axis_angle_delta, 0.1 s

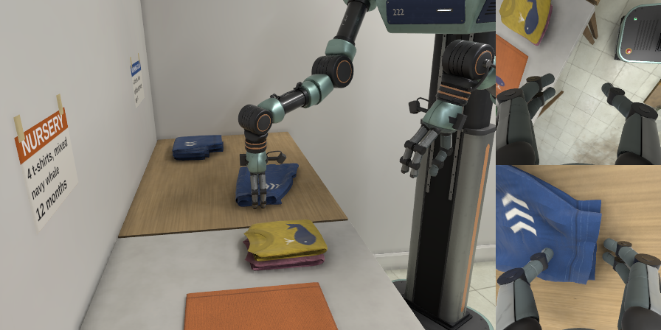R 528 -213 24, -7 -11 -99, 49 86 -13, 75, tips 0 -47 145, 12 45 147, -12 45 147. L 397 220 194, 26 -14 -96, -97 1 -26, 71, tips 0 45 146, 12 -43 146, -12 -44 147. Base. Camera 1173 711 518, -52 -78 -33, -82 57 -4

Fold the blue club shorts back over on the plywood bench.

right position: -0.2 -0.3 -0.3; rotation: 0.82 -0.57 0.00 1.8; gripper: 7.6; thumb: 0.0 0.0 0.0; index: 0.0 0.0 0.0; middle: 0.0 0.0 0.0
left position: 0.0 0.0 0.0; gripper: 7.1; thumb: 0.0 0.1 0.0; index: 0.0 0.0 0.0
base: 0.0 0.0 0.0
